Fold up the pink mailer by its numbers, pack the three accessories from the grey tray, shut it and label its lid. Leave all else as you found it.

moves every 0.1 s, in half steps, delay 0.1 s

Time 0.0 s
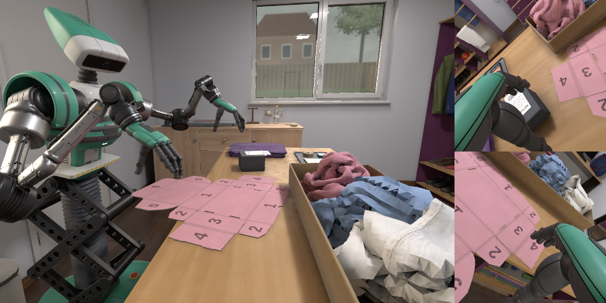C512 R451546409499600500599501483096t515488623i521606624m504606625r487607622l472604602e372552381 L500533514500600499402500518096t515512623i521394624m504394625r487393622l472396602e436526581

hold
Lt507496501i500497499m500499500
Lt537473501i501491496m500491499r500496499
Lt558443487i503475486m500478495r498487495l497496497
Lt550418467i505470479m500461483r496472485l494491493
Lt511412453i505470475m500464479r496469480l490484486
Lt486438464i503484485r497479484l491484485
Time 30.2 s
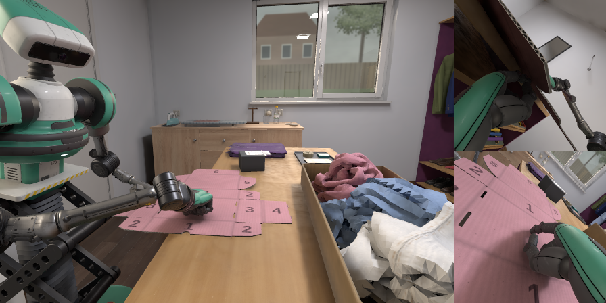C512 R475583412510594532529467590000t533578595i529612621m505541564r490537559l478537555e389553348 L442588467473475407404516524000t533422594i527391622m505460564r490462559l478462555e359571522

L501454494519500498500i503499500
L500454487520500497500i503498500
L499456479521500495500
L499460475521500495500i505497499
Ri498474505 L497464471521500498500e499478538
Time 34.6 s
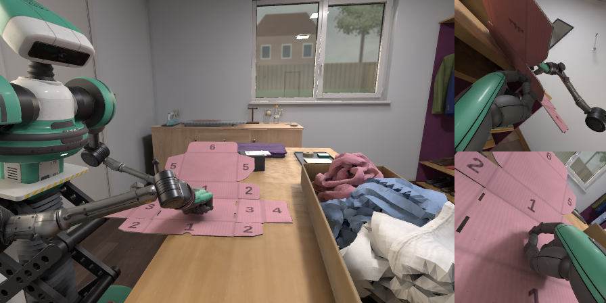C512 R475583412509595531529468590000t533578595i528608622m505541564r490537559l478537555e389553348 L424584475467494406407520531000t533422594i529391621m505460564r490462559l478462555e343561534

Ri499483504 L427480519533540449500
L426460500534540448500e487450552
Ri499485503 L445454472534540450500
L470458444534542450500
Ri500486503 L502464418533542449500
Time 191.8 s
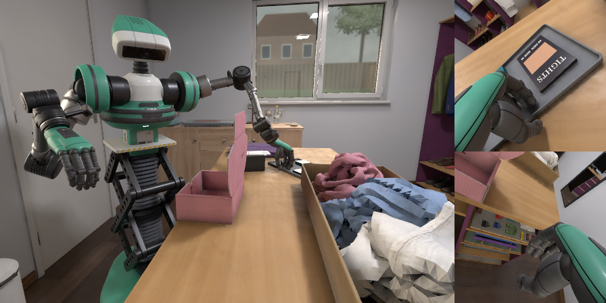C512 R410546394501600498589498454036t514521624i521572625m504573625r488573622l473575609e344550453 L563577520500600499403500475027t515474624i521433626m504431625r487432621l473431609e518474577

L499440502
L499452502
L500472500
L500490500
hold
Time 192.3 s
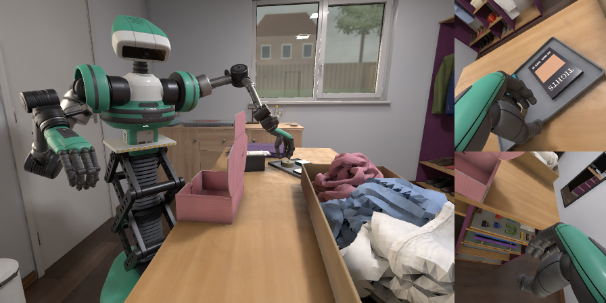C512 R410546394501600498589498454036t514521624i521572625m504573625r488573622l473575609e344550453 L562564520500600499403500476027t515474624i521433626m504432625r487432621l473431609e516471583

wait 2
L502496501
L509490505
L521482511503502499500
L533472519503504499500e494508524
L541462525503506499500e492516538
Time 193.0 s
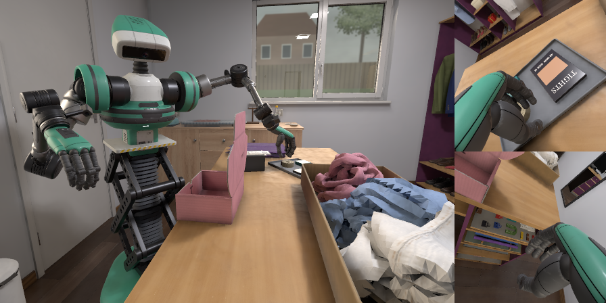C512 R410546394501600498589498454036t514521624i521572625m504573625r488573622l473575609e344550453 L564563521501600500403500476027t515474624i521433626m504432625r487432621l473431609e515471585

L550456534504506497500e489520544
L555450542504508497500e486520545
L557450552503510499500e483530550
L557452560504512500500e482544553
L552458565505514503500
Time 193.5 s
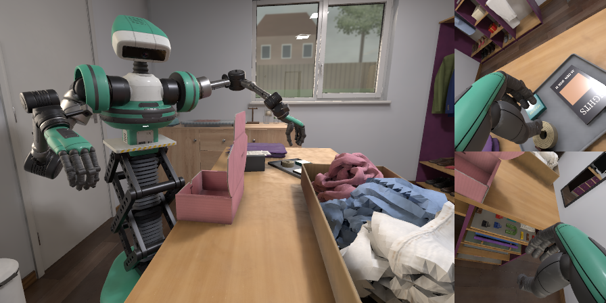C512 R410547394501600498589498454036t514521624i521572625m504573625r488573622l473575609e344550453 L579550531502600503401502483027t515474624i521433626m504432625r487432621l473431609e512476597

L547466567504516505500
L540480567504520506500
L533494562504524509500
L526508549503530511500e486582509
L519520532502534510500e489594495
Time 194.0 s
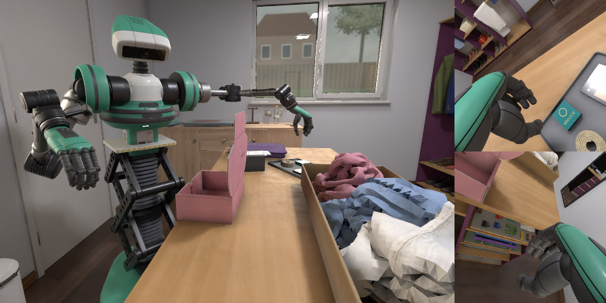C512 R410546394501600498589498454036t514521624i521572625m504573625r488573622l473575609e344550453 L590543549497600506400497500027t515474624i521433626m504432625r487432621l473430609e507494607

L512532513499540511500e496592478
L507538495497544510500e497584467
L502540474495548506500e499580454
L499540454494550504500e502570443
L497536440495552502500e506558436
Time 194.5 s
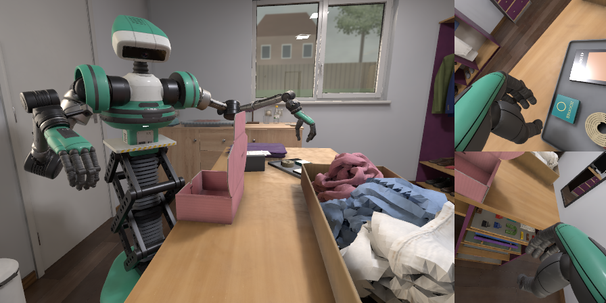C512 R410546394501600498589498454036t514521624i521572625m504573625r488573622l473575609e344550453 L593550551490599506406489533027t515474624i521433626m504432625r487432621l473430609e506518600

L493532427494552499500e506548431
L490524419491550495500e504540430
L491514417492546494500e506530431
L489508420493544492500e506522436
L489504425493538492500e504514444
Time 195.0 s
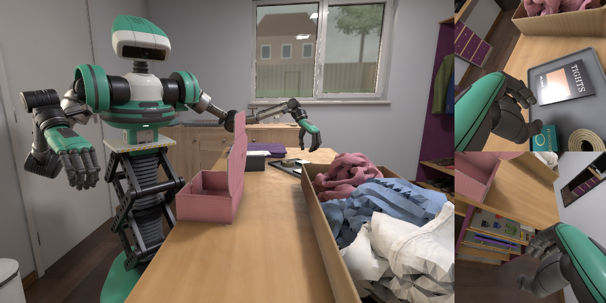C512 R410546394501600498589498454036t514521624i521572625m504573625r488573622l473575609e344550453 L591559530494600503436493576027t515474624i521433626m504432625r487432621l473430609e507530582

L490498436493530492500e503508454
L492498451494524495500e502506465
L493496465496518495500e501504476
L496498482e500502487
L498498495498502499500
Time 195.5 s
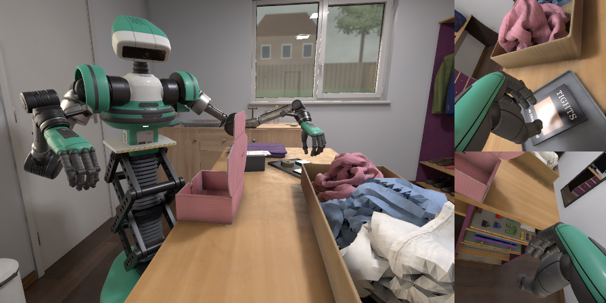C512 R410547394501600498589498454036t514521624i521572625m504573625r488573622l473575609e344551453 L589559514500600499459501591027t515474624i521433626m504432625r487432621l473430609e508532570

hold
hold
hold
L500504500t500504500i500495500m500496500r500496500l500495500
L500508500t500510500i500490500m500490500r500490500l500490500
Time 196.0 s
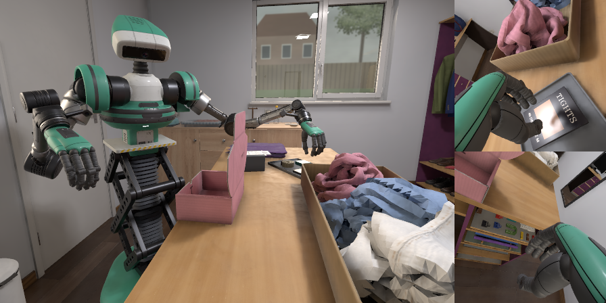C512 R410546394501600498589498454036t514521624i521572625m504573625r488573622l473575609e344550453 L589559513501600498460502591027t515474624i521433626m504432625r487432621l473430609e508532569

L500512500t500515500i500485500m500486500r500488500l500488500
L500514500t500517500i500483500m500484500r500487501l500486500
L500518500t500518500i500482500m500483500r500484501l500483497
L501518498t500517500i500483500m500482500r500484500l500484495
L501518498t500514500i500484499m500482500r500483499l500486494
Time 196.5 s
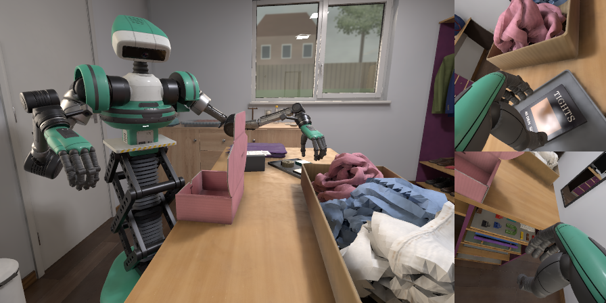C512 R410546394501600498589498454036t514521624i521572625m504573625r488573622l473575609e344550453 L589564513501600498460502591072t515496624i521409626m504410626r487412623l473408608e507533569

L501518498t500513499i500489499m500487500r500484499l499490495
L498518499i500494499
L499518497
L501518498
L500518500
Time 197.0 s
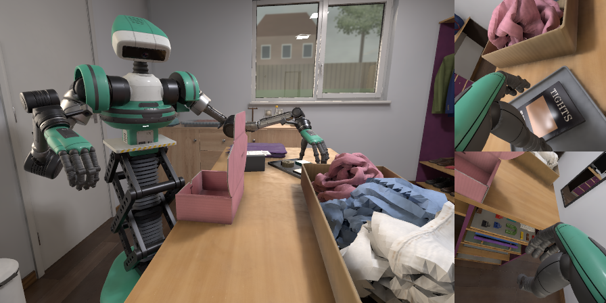C512 R410546394501600498589498454036t514521624i521572625m504573625r488573622l473575609e344550453 L589569512501600498460502591096t515512623i521395624m504394626r487393622l472396602e507535569

L500516500
L500514500
L500510500
L500508500
L500508500
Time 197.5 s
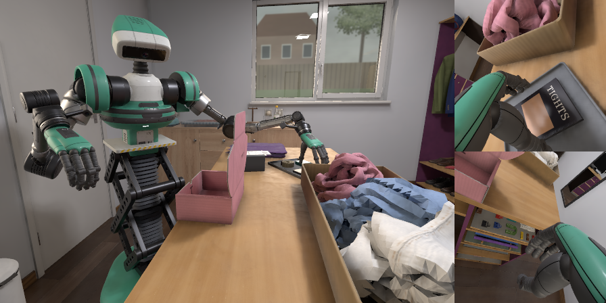C512 R410546394501600498589498454036t514521624i521572625m504573625r488573622l473575609e344550453 L589573512501600498460502591096t515512623i521395624m504394626r487393622l472396602e506536569

L500508500
L500506500
L500506500
L500506500
L500506500
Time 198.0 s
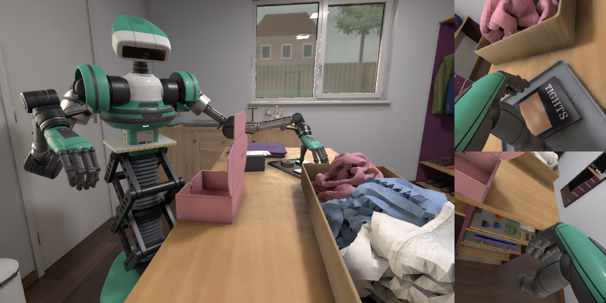C512 R410546394501600498589498454036t514521624i521572625m504573625r488573622l473575609e344550453 L589575512501600498460502591096t515512623i521395624m504394626r487393622l472396602e506536568

L500506500
L500508500
L500508500
L498506499
L498506499
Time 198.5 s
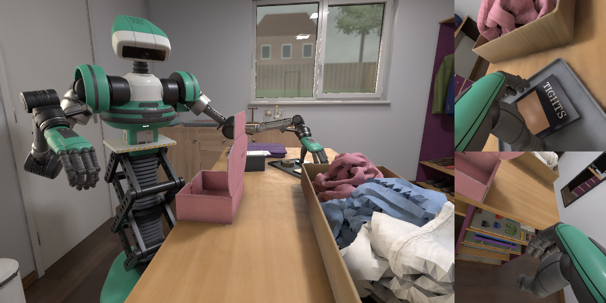C512 R410546394501600498589498454036t514521624i521572625m504573625r488573622l473575609e344550453 L589577512501600498460502591096t515512623i521395624m504394626r487393622l472396602e506536568

L500506500
L500508500
L500506500
L500504500
L500502500
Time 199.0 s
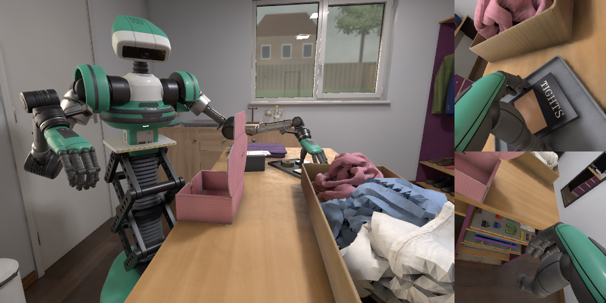C512 R410546394501600498589498454036t514521624i521572625m504573625r488573622l473575609e344550453 L589579512501600498460502591096t515512623i521395624m504394626r487393622l472396602e505537568

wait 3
L500504500
L500506500m500499499
hold
hold
Lm500499500
hold
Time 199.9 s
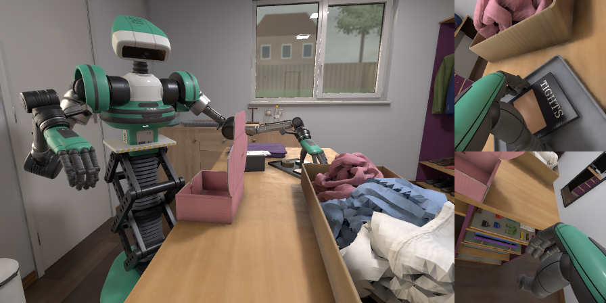C512 R410546394501600498589498454036t514521624i521572625m504573625r488573622l473575609e344550453 L589579512501600498460502591096t515513623i521395624m504394625r487393622l472396602e505537568

hold
Lt500490502i500507501m500506501r500504500l500502502
Li500508501r500505500l500503502
Lt500490502i500507501r500505500
Lt500492501i500505500m500506500r500505500l501504502
Lt500493501i500505500r500505500l501504502
Lt500495501i499500500m500505500r500505500l500504502
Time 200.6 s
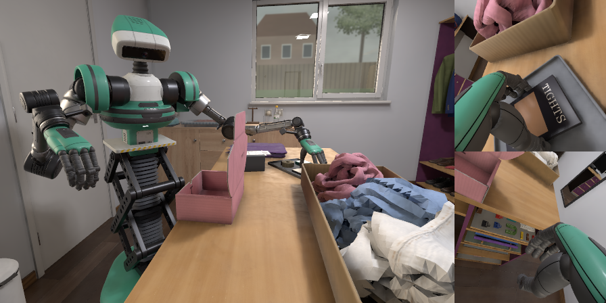C512 R410546394501600498589498454036t514521624i521572625m504573625r488573622l473575609e344550453 L589579512501600498460502591092t515507624i521403625m504398625r487399622l472400605e505537568

Lt500498501i500498500m500506500r500505500l500504502
Lr500505500l500504502
Lm500506501r501500500l500504502
Lm500506501r500499500l500504502
L499506502l500505501
Li500501500m500501500l500502501
Lt500490502i500504501m500502500r500501500l500498499
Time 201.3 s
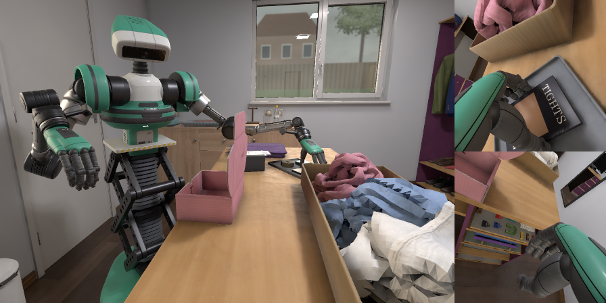C512 R410546394501600498589498454036t514521624i521572625m504573625r488573622l473575609e344550453 L589579512501600498460502591090t515508624i521403625m504405625r488404622l472409609e505537568

Lt500484502i500507501m500503500r500502500
Lt500481502i500508501m500505500
Lm500506500r500503500
Lt501482502i499507501m500506500
Lm500506500
Li500508501r500503500
L500504500
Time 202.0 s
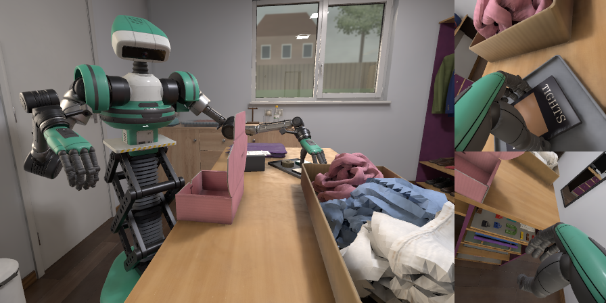C512 R410546394501600498589498454036t514521624i521572625m504573625r488573622l473575609e344550453 L589579512501600499460502591085t515505624i521406626m504405625r487405621l472408608e505537568

L500496500
L500480500
L500452500
L495432502500500500500
L478420500
L456418498502504501500t499483502r500504501
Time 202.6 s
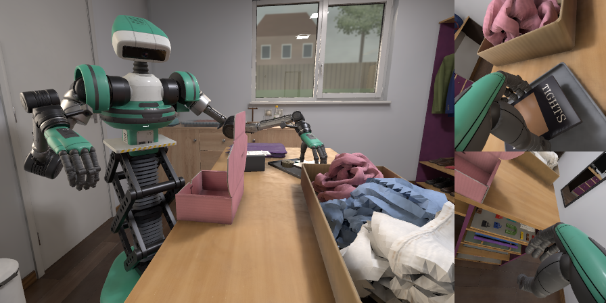C512 R410546394501600498589498454036t514521624i521572625m504573625r488573622l473575609e344550453 L589570512501600498460502591085t516505624i521406626m504405625r487406621l472408608e506535569

L429422493502508501500
L410428492500510500500
L398430493500510500500r501502500
L396430492501510503500
L395432491501510503500
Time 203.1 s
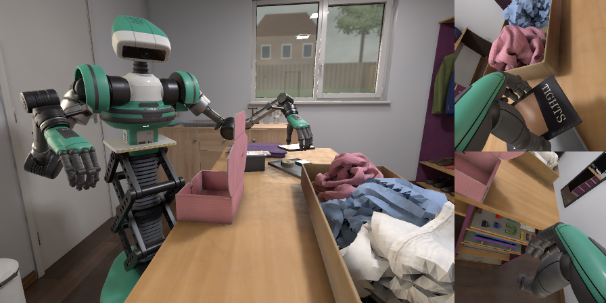C512 R410546394501600498589498454036t514521624i521572625m504573625r488573622l473575609e344550453 L569549510502600498466502594085t516505624i521406626m504405625r487406622l472408608e502539577

L395432491501512503500
L396432492501512503500e502490521
L397430490499510502500e515466541
L397432490500510500500e522452549
L396436487501512503500e527442543
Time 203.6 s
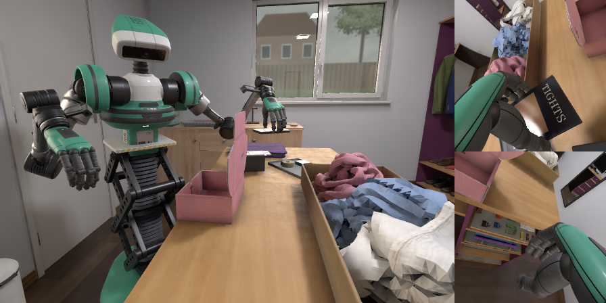C512 R410546394501600498589498454036t514521624i521572625m504573625r488573622l473575609e344550453 L541530508501600498475502597085t515505624i521406626m504405625r488405622l472408608e501537584

L396446476501512503500e528448519
L396458462501512503500
L397474447499514502500t498483501m501506500r500503500
L399484435499514502500
L400488428499516502500
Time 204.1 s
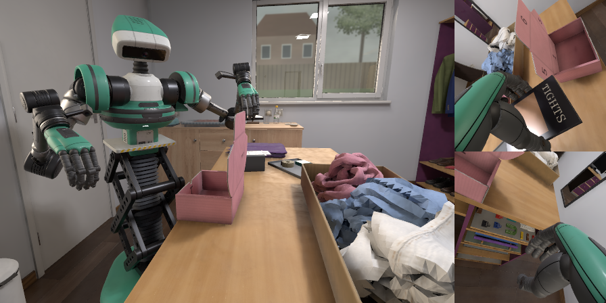C512 R410546394501600498589498454036t514521624i521572625m504573625r488573622l473575609e344550453 L513517500501600499486501599085t515505624i521406626m504405625r488405622l472408608e509526585

L401490427499516502500e526482423
L402494427496514503500e518486417
L416504428496514503500
L444528424499514502500t500483502m500506500
L473552421499514502500
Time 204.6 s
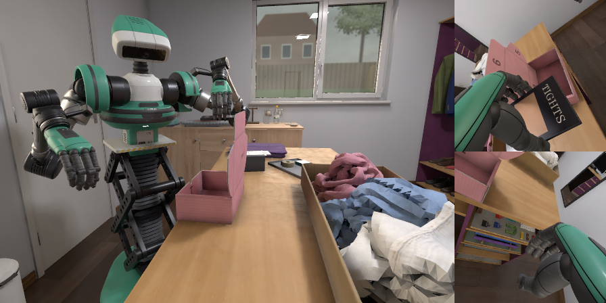C512 R410547394501600498589498454036t514521624i521572625m504573625r488573622l473575609e344550453 L489515482501600499498501600085t514505624i521406626m504405625r488405621l472408608e514522564

L497572422497512501500
L511582422497512501500
L513586421497512501500e470540471
L513586421498512499500e470538467
L513588421498512499500
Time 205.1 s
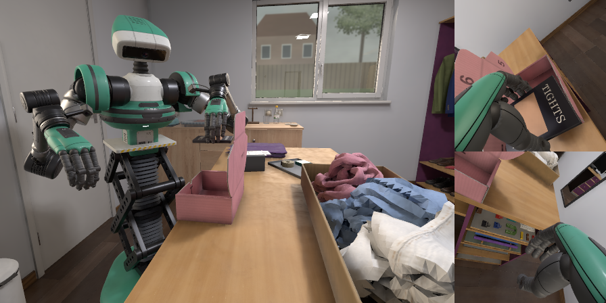C512 R410546394501600498589498454036t514521624i521572625m504573625r488573622l473575609e344550453 L485535460499600499512501599085t514505624i521406626m504405625r488405621l472408608e509530553

L515586427498510499500t501483502i499507500
L511586443498508499500
L508586463
L505584482497502501500
L503580495
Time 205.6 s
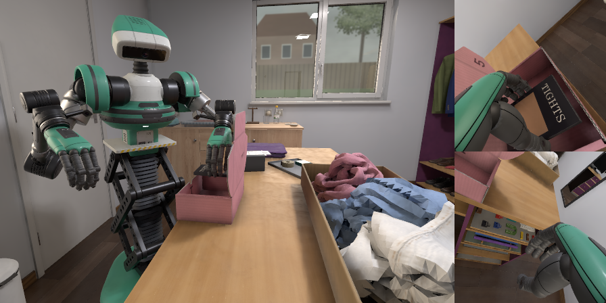C512 R410546394501600498589498454036t514521624i521572625m504573625r488573622l473575609e344550453 L488558443500600499520501598085t515505624i521405625m504405625r488405621l472408608e503537546

L501572498
L500560500
L500544500
L500530500
L500518500
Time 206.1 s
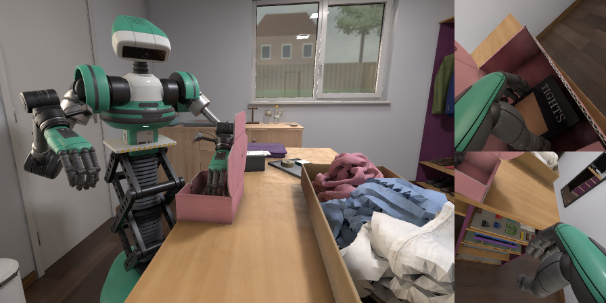C512 R410546394501600498589498454036t514521624i521572625m504573625r488573622l473575609e344550453 L488575442499600498520502598085t516505624i521405625m504405625r488405621l472408608e499542549

L500512500
L500506500
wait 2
L500500500
hold
Lt499484502i500507501r499503501
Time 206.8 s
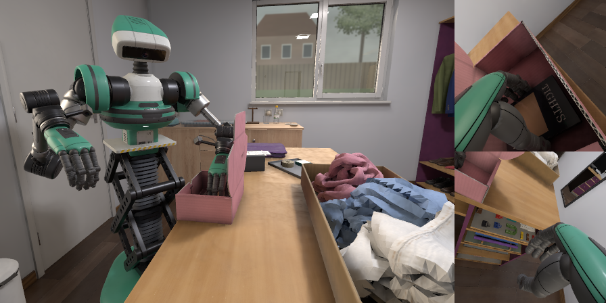C512 R410547394501600498589498454036t514521624i521572625m504573625r488573622l473575609e344551453 L488578442500600498520502598085t516505624i521406625m504406625r488406621l472408608e498542550

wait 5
Lt498486502i500506501m500505501r500502500l500502501
Lt499494501i500503500m500502500r500501500l500500501
L500500500t500501500i500499500m500499500r500499500
Ll500498499
Lt500501500i500498500m500498500r500498500l500497499
Lt500501500i500498500m500498500r500497500l500495498
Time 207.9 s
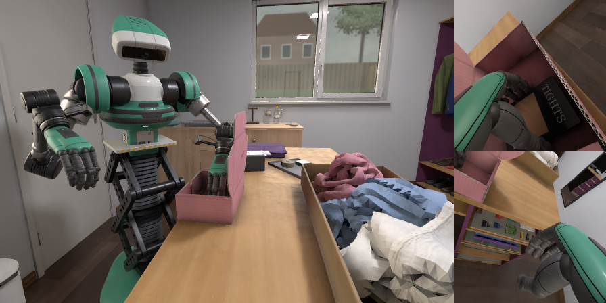C512 R410546394501600498589498454036t514521624i521572625m504573625r488573622l473575609e344550453 L488578442500600498520502598088t515507624i521404625m504404625r487405622l473410609e498542550

Lt500503499i500495500m500495500r500495500l500493497
Lt500506499i500493500m500489500r500491500l499490495
Lt500506498i500494499m500488500r501493500l500491496
Lt500503499i500497499m500491499r501495500
Lt500499500m500499500l499494497
